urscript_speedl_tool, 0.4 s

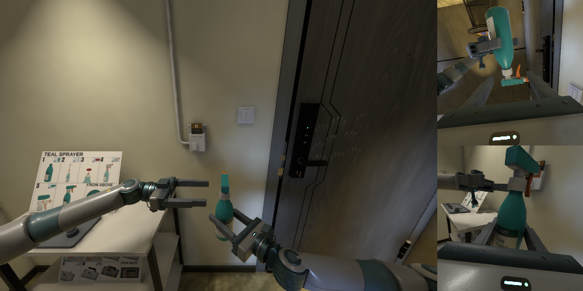R 5 420 437, -68 0 73, 73 1 68, 66. L -51 325 432, 100 0 -1, 1 0 100, 95. Base. Head 0 19. Camera 1346, 0 33 94, 100 0 0

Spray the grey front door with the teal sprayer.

speedl(in_tool([0.000, 0.001, -0.001, 0.00, 0.00, 0.00]), a=5) # right
rq_move(143) # right
speedl(in_tool([-0.001, -0.001, 0.000, 0.00, 0.00, 0.00]), a=5) # left
rq_move(66) # left
set_base([0.012, -0.329, -0.004])
set_head([0.00, 0.00])
